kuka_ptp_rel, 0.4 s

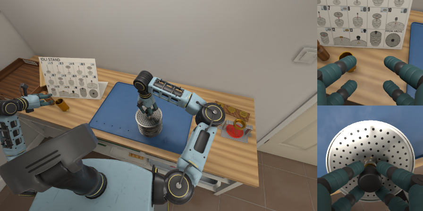R joints 97 33 -82 101 98 -100 -166, 448 -92 222, 0 0 -100, -58 -82 0, 15, tips 19 -15 131, 19 16 131, -19 14 131, -19 -15 131. L joints 8 47 37 120 57 -93 91, 481 470 271, 76 0 -64, 0 -100 0, 34, tips 19 25 131, 19 -25 131, -19 -26 131, -19 26 131. Torso joints 680. Base. Camera -13 -201 892, 60 6 -80, 6 -100 -4

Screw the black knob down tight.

R: GRIP(0.0)
R: SET_thumb({thumb_x 0.0, thumb_y 8.9, thumb_z -3.7})
R: SET_index({index_x 0.0, index_y -13.4, index_z -4.9})
R: SET_middle({middle_x 0.0, middle_y -13.2, middle_z -5.6})
R: SET_ring({ring_x 0.0, ring_y 14.4, ring_z -5.6})
L: GRIP(34.1)
